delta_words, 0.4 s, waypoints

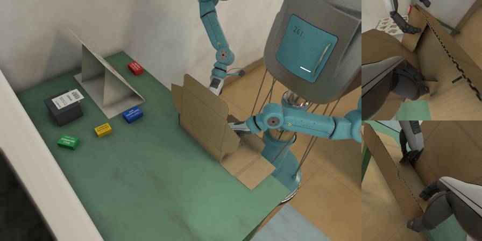R 147 797 800, -6 100 -5, -46 -7 -88, 63, tips 15 8 124, 21 85 125, 3 88 126. L 191 812 598, -26 89 -37, 83 2 -55, 0, tips 15 -39 124, 21 -50 125, 4 -52 124. Base. Camera 849, 1 74 67, 100 -2 0

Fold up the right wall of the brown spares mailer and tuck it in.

R left 3 down 7 away 17 tipnear 4 ccw 19 tipleft 7 close 1t500500500i500500500m501498500 L right 1 down 7 tipright 1t504474487i497522488m500503499
